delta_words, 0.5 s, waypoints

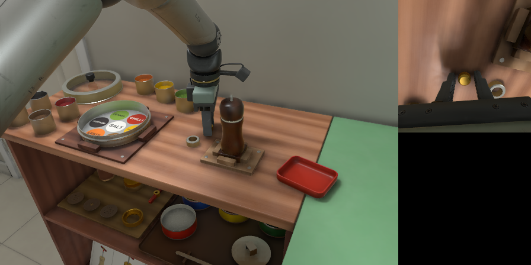R -8 447 708, 0 100 0, -14 -1 -99, 34. Camera 462, -4 55 84, 100 7 0

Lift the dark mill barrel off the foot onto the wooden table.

R up 49 near 13 tipnear 2 cw 8 tipright 11
